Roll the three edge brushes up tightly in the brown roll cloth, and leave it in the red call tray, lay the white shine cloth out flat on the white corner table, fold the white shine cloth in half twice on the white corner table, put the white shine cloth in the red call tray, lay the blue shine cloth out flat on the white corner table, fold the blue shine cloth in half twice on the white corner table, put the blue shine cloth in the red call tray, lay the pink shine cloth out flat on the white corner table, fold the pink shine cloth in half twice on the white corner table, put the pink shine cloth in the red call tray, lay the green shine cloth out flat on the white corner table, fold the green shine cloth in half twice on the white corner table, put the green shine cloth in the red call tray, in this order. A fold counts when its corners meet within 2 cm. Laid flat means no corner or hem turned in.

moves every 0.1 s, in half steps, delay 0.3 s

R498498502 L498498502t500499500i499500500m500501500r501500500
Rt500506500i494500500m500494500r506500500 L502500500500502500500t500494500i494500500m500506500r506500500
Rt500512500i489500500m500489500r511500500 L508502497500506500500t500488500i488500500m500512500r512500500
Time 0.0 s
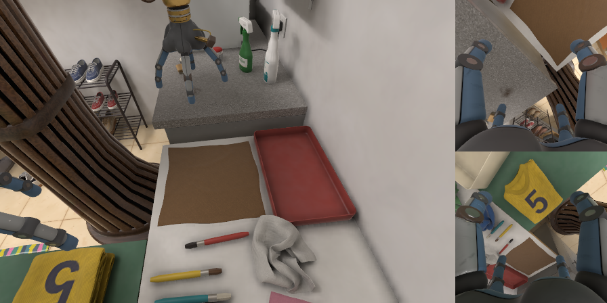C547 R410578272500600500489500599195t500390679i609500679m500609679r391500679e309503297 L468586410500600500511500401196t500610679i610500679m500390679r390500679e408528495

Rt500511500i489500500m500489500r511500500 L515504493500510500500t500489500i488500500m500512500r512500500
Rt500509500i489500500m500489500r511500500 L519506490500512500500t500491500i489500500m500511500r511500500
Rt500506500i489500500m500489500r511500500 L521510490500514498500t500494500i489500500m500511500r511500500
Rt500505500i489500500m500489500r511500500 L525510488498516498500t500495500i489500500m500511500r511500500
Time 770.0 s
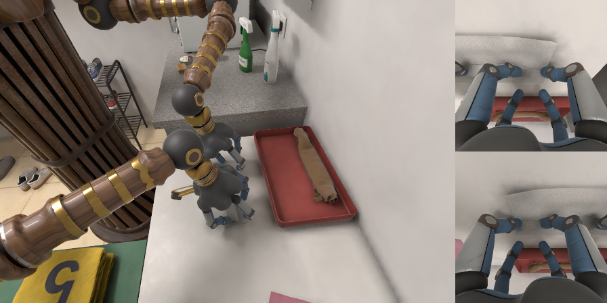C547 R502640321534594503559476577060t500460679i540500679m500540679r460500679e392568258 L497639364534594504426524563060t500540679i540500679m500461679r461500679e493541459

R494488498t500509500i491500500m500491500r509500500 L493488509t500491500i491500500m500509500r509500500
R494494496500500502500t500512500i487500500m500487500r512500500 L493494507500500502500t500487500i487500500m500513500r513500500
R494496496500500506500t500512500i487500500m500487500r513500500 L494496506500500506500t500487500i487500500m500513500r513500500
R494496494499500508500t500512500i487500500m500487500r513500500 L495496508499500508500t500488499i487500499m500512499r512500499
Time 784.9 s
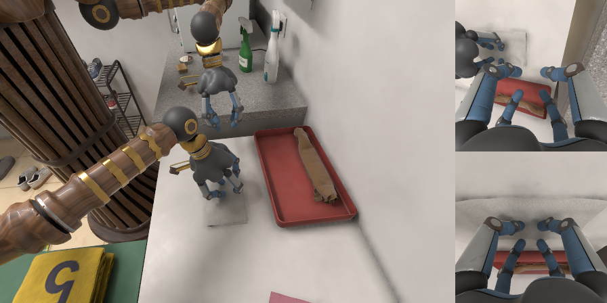C547 R496641342534594503559476577044t500468679i531500679m500532679r469500679e401570264 L495613388515594469425531558060t500540678i540500679m500461679r461500679e485541514

hold
R498504500t500502499i497500499m500498499r502500499
Rt500505498i492500497m500493497r508500497
R496504500t500510496i485500493m500485493r516500493
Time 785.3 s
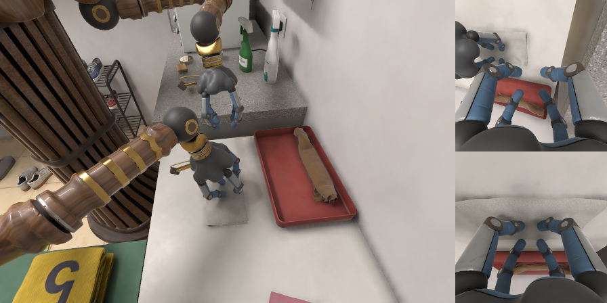C547 R496641342534594503559476577043t500469679i531500679m500532679r469500679e401570264 L495613388515594469425531558060t500540678i540500679m500461679r461500679e485541514

Rt500515493i478500488m500477488r523500488
R496500500t500515492i478500488m500477488r522500488 L498498500
R496502500t500511494
R496502500t500502500i497500500m500496500r503501500
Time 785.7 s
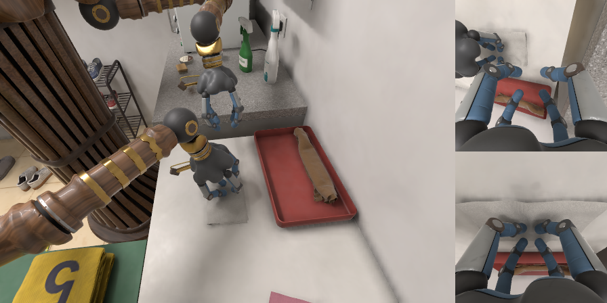C547 R496642342534594503559476577019t500479674i517500672m500518672r483500672e401570264 L495613388515594469425531558060t500540678i540500679m500461679r461500679e485541514

R494500500t500490508i514501510m500513510r486501510
Rt500491508i512501510m500511510r488501510
R496500500t500495505m500509507
R494502500t500500502i501500502m500501502r499501502
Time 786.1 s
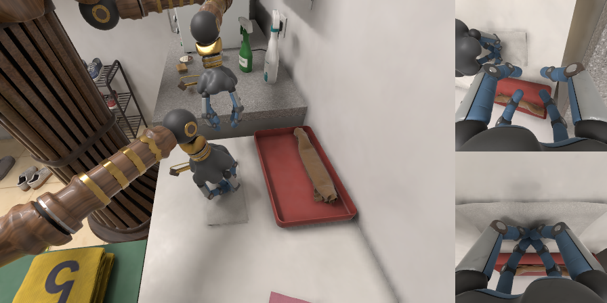C547 R496642342534594503559476577010t500483674i512499672m500513672r488499672e400571264 L495613388515594469425531558060t500540678i540500679m500461679r461500679e485541514

Rt500504498i492500496m500489495r510500495
R496504500t500511494i481500490m500478488r521500488
R496504500t500516491i475500484m500473483r527500483
R496502500t500512493i481500488r519500488
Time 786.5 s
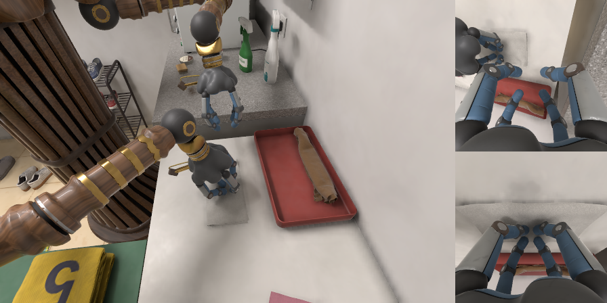C547 R495642342534594503559476577017t500482677i518500677m500519678r481500678e400571263 L495613388515594469425531558060t500540678i540500679m500461679r461500679e485541514

R494500500t500510494
R494500500t500496505i505501506m500505505r494501506
R494500500
R494500500t500497504i503501505m500503504r496501505
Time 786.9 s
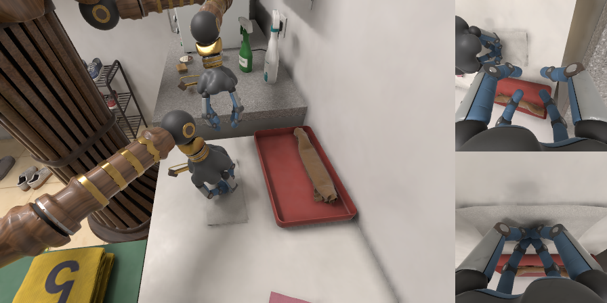C547 R494643342534594503559476577002t500488674i509499673m500510673r490499673e399571263 L495613388515594469425531558060t500540678i540500679m500461679r461500679e485541514

R494504498t500500503i499500502m500498502r502500502
R496506500t500501502i498499501m500496500r504500500
Rt500502502i497499501m501494500r506500500
Rt500503501i496499501m501493499r506500499
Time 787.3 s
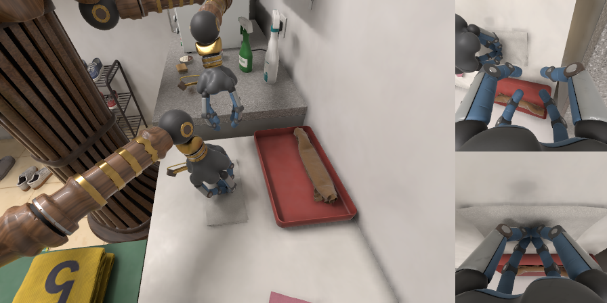C547 R494642341534594503559476577007t500488677i511501678m499515679r485500679e399571263 L495613388515594469425531558060t500540678i540500679m500461679r461500679e485541514

Rt500503501i496499501m501492499r507499499
R498508500t500504500i493499501m501490499r510499500
Rt500506500i492498500m501488498
R498510500t500508500r511499497
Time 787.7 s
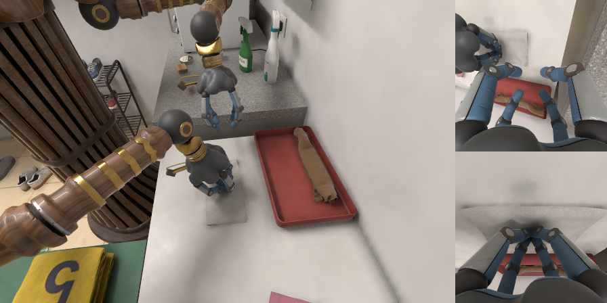C547 R493642341534594503559476577003t500491679i509502680m499513682r487501681e399571263 L495613388515594469425531558060t500540678i540500679m500461679r461500679e485541513

Rt500510497i488498495m502482493r516500493
Rt500517489i475497486m502469484r530499484
Rt500524483i463497477m502457474r541499475
Rt500525482i461497474m502455472r542499473
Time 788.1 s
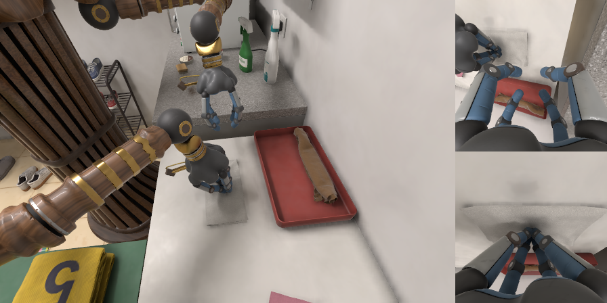C547 R493641341534594503559476577002t500492683i508503683m498514685r488501684e399571263 L495613388515594469425531558060t500540678i540500679m500461679r461500679e485541513

hold
hold
R500504500
R500496500
R500488500
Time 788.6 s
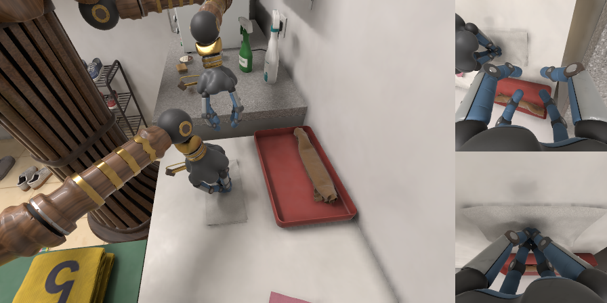C547 R493642341534594503559476577000t500492681i507502682m498511684r490500684e399571263 L495613388515594469425531558060t500540678i540500679m500461679r461500679e485541513

R498482500t500525483i462498475m502458473r540500474
R498484502t500510492i478498486m502476486r526500484
Rt500491496i506499495m502503494r497501494
R500496502500500502500t500475498i528499497m502524496r476501498
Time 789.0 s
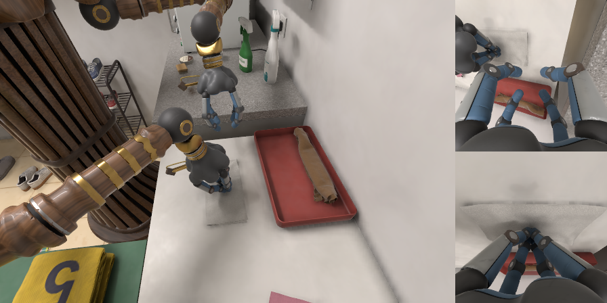C547 R493640341534594503559476577000t500491681i507501683m498511684r490499684e399570262 L495613388515594469425531558060t500540678i540500679m500461679r461500679e485541514

R502496500t500476499i528500499m502526498r473502496
R502496500498498504500t500481500i525500500m501524499r475501499
R502496502498498504500
R504496502500500504500
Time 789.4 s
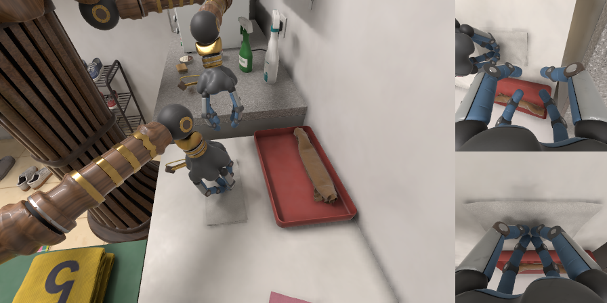C547 R494639342533594503560476577036t500470679i525500679m500526680r475500680e400569263 L495613388515594469425531558060t500540678i540500679m500461679r461500679e485541514

R504498502500500506500
R504498502498498506500
R504496504498498506500
R504496504498500506500
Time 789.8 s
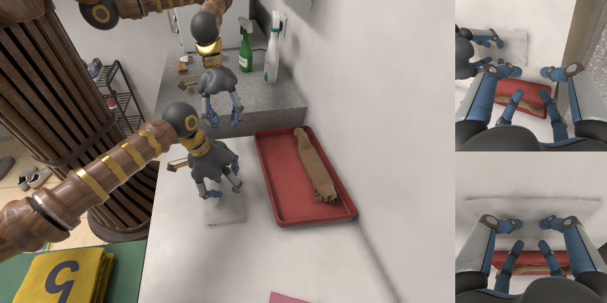C547 R495638342529596503560479577056t500462678i537500679m500538679r462500679e402568264 L495613388515594469425531558060t500540678i540500679m500461679r461500679e485541514

R504498502500500506500
R506498502500500506500
R504498502498498506500
R502498502498498504500
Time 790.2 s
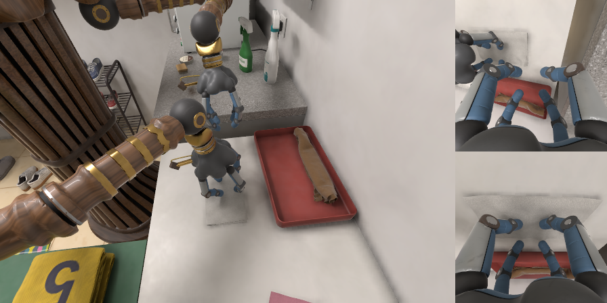C547 R496638342525597503560483578056t500462678i537500679m500538679r462500679e405567266 L495613388515594469425531558060t500540678i540500679m500461679r461500679e485541514

R502498500500500504500
R502498502500500504500
R502498502
R502498500498500502500
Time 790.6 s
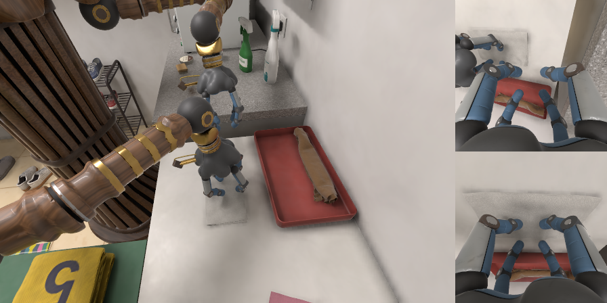C547 R497638342521598503560485578056t500462678i537500679m500538679r462500679e408566267 L495613388515594469425531558060t500540678i540500679m500461679r461500679e485541514

R500498500
R498502500
R498506500
R498510500e502500502
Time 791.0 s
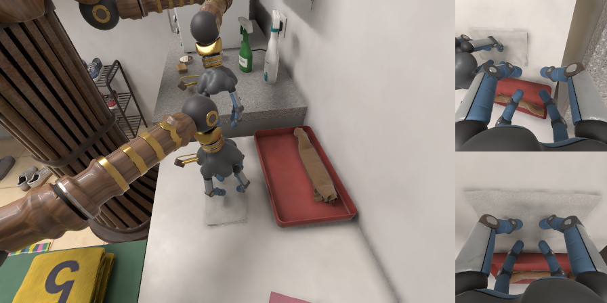C547 R498638342519598502560487579056t500462678i537500679m500538679r462500679e410565269 L495613388515594469425531558060t500540678i540500679m500461679r461500679e485541514

R498512500
R498510500
R498508500
R498504500
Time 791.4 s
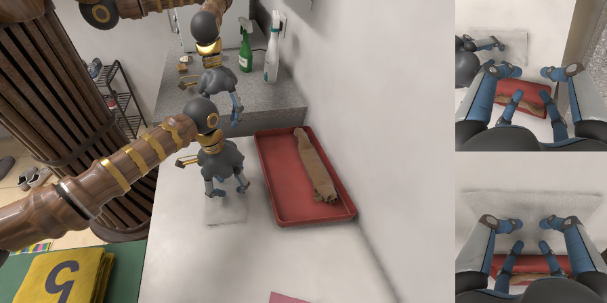C547 R498640342519598502561487579056t500462678i537500679m500538679r462500679e410565269 L495613388515594469425531558060t500540678i540500679m500461679r461500679e485541514

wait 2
R498496502i501500500
R498494504
R498496504
R498500504
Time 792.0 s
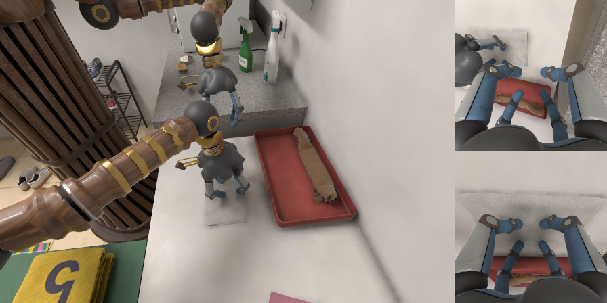C547 R498641343519598502561487579056t500462678i537500679m500538679r462500679e410566269 L495613388515594469425531558060t500540678i540500679m500461679r461500679e485541514

R498504502
R498506500t500501501i498500500m500498500r502500500
R496506500t500502499i495500498m500495498r505500498
R496506500t500506498i490500496m500489496r511500496
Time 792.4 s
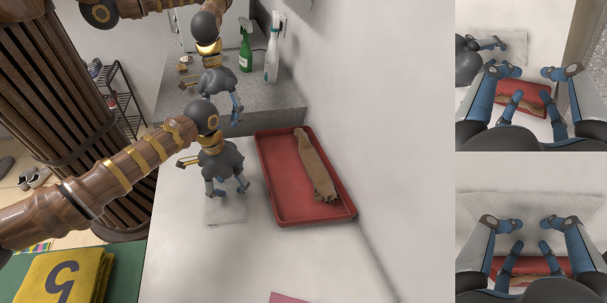C547 R498641343519598502561487579056t500462678i538500679m500538679r462500679e410566269 L495613388515594469425531558060t500540678i540500679m500461679r461500679e485541514

Rt500509496i486500494m500485494r514500494
R498504500t500508497i488500495m500487495r512500495
R496502500t500507497i489500496m500489495r511500496
Rt500504499i495500499m500495498r505500499
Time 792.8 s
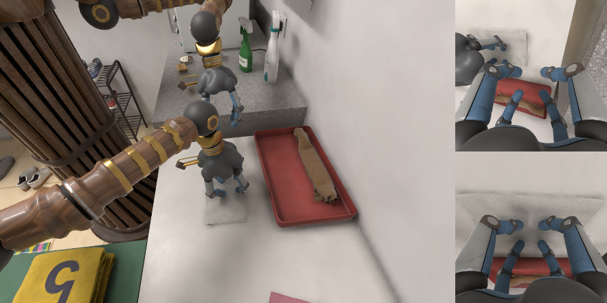C547 R497642343519598502561487579044t500467677i531500676m500531677r469500676e410567269 L495613388515594469425531558060t500540678i540500679m500461679r461500679e485541514

R496498500t500500501i500500501m500501501r500500501
Rt500492505i514500507m500514507r486500507
hold
R496500500t500493504
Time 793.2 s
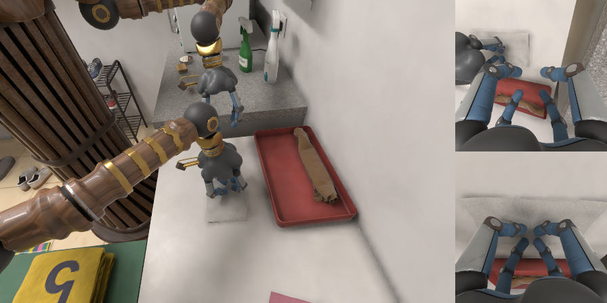C547 R497643343519598502561487579024t500475674i519500672m500519672r481500672e409567269 L495613388515594469425531558060t500540678i540500679m500461679r461500679e485541514

Rt500493503
Rt500493503i506500502
R498498500t500492503i507500503
Rt500491503i507500503
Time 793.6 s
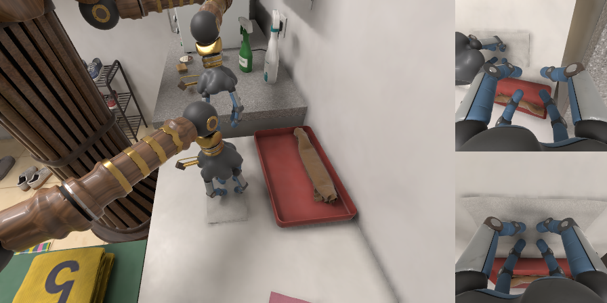C547 R497642343519598502561487579042t500471677i529500677m500532678r467500679e409567269 L495613388515594469425531558060t500540678i540500679m500461679r461500679e485541514

Rt500493503i506501503
R498502500t500494503
Ri506501502
Rt500495502
R498500500498502498500
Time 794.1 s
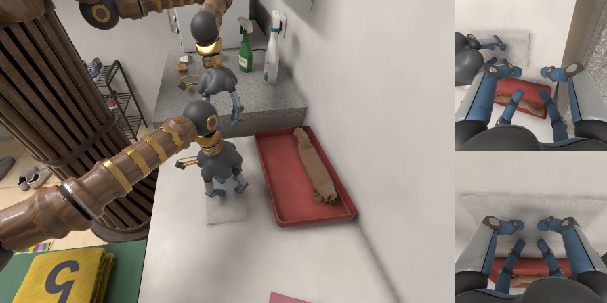C547 R497642343519598502561487579047t500466679i532499679m500533678r467500679e410567269 L495613388515594469425531558060t500540678i540500679m500461679r461500679e485541514

R498498502496502498500
R496496504
R496496504498502498500
R498498504t500499500i503501501
R498500504t500501500i501501501
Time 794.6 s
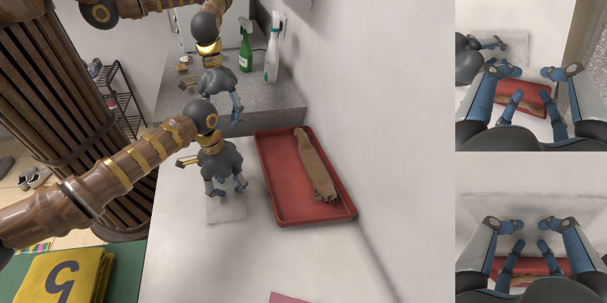C547 R497641343519598500561488578049t500464680i535500679m500533678r467500679e410566269 L495613388515594469425531558060t500540678i540500679m500461679r461500679e485541514

R498504502t500502499
Rt500503499i500501501
R498506500t500503498
R498508500t500503499i501500500
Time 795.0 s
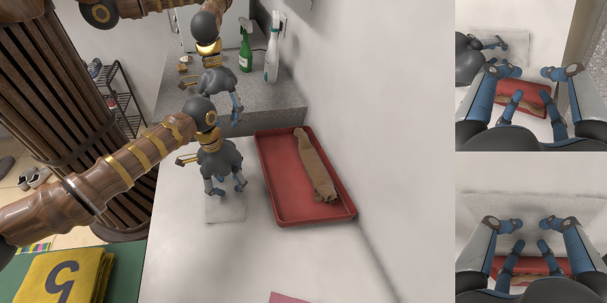C547 R497641344520598499562489578050t500463680i536500680m500533678r467500679e411566270 L495613388515594469425531558060t500540678i540500679m500461679r461500679e485541514

R500510500
Ri502500501
hold
Rt500499500i504499502
